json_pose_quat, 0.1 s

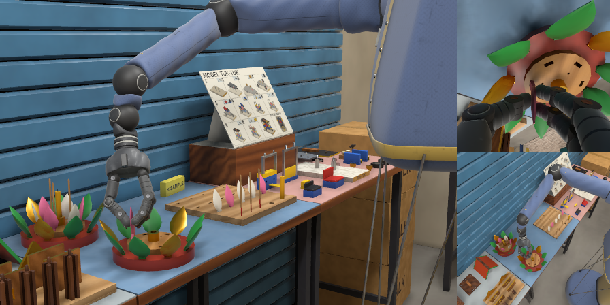R 735 13 72, -19 43 -88, -98 -18 12, 1, tips 0 -13 176, 15 11 178, -15 10 178. Base. Camera 274 1370 503, 16 -97 -19, -99 -16 -1
{"arm": {"position": [0.735, 0.013, 0.072], "rotation": [0.107, -0.737, 0.631, 0.218], "gripper": 0.001, "thumb": [0.000, -0.013, 0.176], "index": [0.015, 0.011, 0.178], "middle": [-0.015, 0.010, 0.178]}, "base": [0.000, 0.000, 0.000]}

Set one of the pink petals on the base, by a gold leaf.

{"arm": {"position": [0.736, 0.012, 0.071], "rotation": [0.083, -0.735, 0.637, 0.217], "gripper": 0.000, "thumb": [0.000, -0.001, 0.171], "index": [0.015, 0.001, 0.174], "middle": [-0.015, 0.001, 0.174]}, "base": [0.000, 0.000, 0.001]}
